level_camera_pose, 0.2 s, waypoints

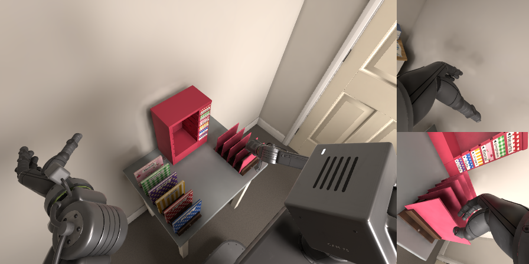R 308 919 577, 32 91 28, -67 0 74, 23, tips 13 21 104, 20 57 105, 5 57 105, -8 34 56, -18 33 50. L -259 344 222, -19 12 97, 95 -21 22, 81, tips 13 10 103, 18 -89 104, 3 -89 105, -11 -90 102, -24 -88 86. Base. Camera 1076, 3 80 60, 100 -4 0
R577730394532591528433500574023t500500500i500500500m500500500r500500500l500500500 L435586305481512597595479522081t500500500i500500500m500500500r500500500l500500500 B500500500

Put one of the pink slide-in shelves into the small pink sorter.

R577737394532590528433500574017t500503500i500496500m500496500r500499500
